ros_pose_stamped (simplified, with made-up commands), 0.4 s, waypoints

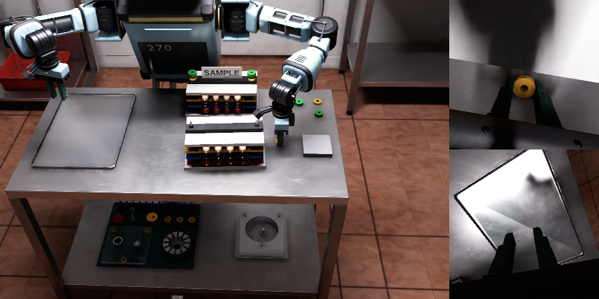R 460 -338 221, 0 0 -100, -27 -96 0, 28. L 450 411 18, 1 0 -100, -100 1 -1, 29. Base. Camera 1780 314 1228, -72 -6 -69, -5 100 -3
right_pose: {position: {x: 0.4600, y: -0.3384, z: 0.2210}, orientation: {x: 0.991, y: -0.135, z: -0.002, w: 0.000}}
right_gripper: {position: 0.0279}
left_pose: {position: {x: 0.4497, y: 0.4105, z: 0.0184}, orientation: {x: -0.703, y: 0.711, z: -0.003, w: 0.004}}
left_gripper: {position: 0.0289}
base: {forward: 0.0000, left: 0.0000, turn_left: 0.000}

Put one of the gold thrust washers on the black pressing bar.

right_pose: {position: {x: 0.4598, y: -0.3385, z: 0.2213}, orientation: {x: 0.991, y: -0.135, z: -0.001, w: 0.000}}
left_pose: {position: {x: 0.4771, y: 0.3803, z: 0.1703}, orientation: {x: -0.709, y: 0.705, z: 0.000, w: 0.000}}
left_gripper: {position: 0.0198}
